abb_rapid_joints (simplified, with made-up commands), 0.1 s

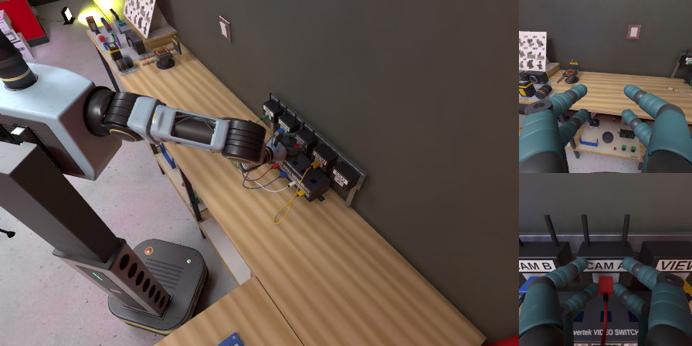R joints 21 88 -79 101 -35 -65 -124, 407 -601 1035, 74 -63 -22, -65 -76 0, 41, tips 19 -29 131, 19 28 131, -19 15 130, -19 -14 130. L joints -11 124 -55 124 75 60 96, 392 365 1169, 83 -52 -20, -53 -85 0, 44, tips 19 30 131, 19 -30 131, -19 -30 131, -19 30 131. Torso joints 886. Base. Camera -380 -666 1852, 60 16 -79, 25 -97 0
T_ROB_R: MoveAbsJ [20.7,87.6,-79.4,101.2,-35.1,-65.5,-124.0], v10, fine, tool0;
T_ROB_R: g_MoveTo 41.0;
T_ROB_R: Set_thumb [18.6,-29.0,131.1];
T_ROB_R: Set_index [18.6,28.1,131.0];
T_ROB_R: Set_middle [-18.6,14.9,129.8];
T_ROB_R: Set_ring [-18.6,-14.5,129.7];
T_ROB_L: MoveAbsJ [-10.7,123.7,-54.9,123.9,74.9,60.3,96.1], v10, fine, tool0;
T_ROB_L: g_MoveTo 44.4;
T_ROB_L: Set_thumb [18.9,30.2,130.8];
T_ROB_L: Set_index [18.6,-30.4,131.0];
T_ROB_L: Set_middle [-18.6,-30.2,131.3];
T_ROB_L: Set_ring [-18.6,30.2,130.9];
Set_torso [886.4];
Set_base [0.0,0.0,0.0];

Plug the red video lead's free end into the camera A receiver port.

T_ROB_R: MoveAbsJ [21.1,86.5,-79.0,98.6,-35.7,-64.4,-123.7], v150, fine, tool0;
T_ROB_R: Set_thumb [18.6,-29.2,131.8];
T_ROB_R: Set_index [18.6,29.1,131.6];
T_ROB_R: Set_middle [-18.6,-33.6,83.2];
T_ROB_R: Set_ring [-18.6,34.0,82.2];
T_ROB_L: MoveAbsJ [-10.7,123.7,-54.4,124.1,75.3,59.6,95.9], v20, fine, tool0;
T_ROB_L: Set_thumb [18.9,30.6,131.1];
T_ROB_L: Set_index [18.6,-30.6,130.9];
T_ROB_L: Set_middle [-18.6,-30.2,131.4];
T_ROB_L: Set_ring [-18.6,30.1,131.0];
